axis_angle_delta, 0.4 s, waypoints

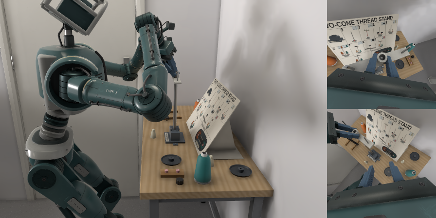R 389 -142 397, 47 40 -79, 65 -76 0, 44. L 477 66 329, 56 -48 -68, -66 -76 0, 25. Base. Camera 126 -1149 594, 22 92 -33, 97 -23 1

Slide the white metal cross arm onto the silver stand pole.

right position: 0.0 0.0 0.0
left position: 0.1 0.1 -15.2; gripper: 0.0
base: 0.0 0.0 0.0
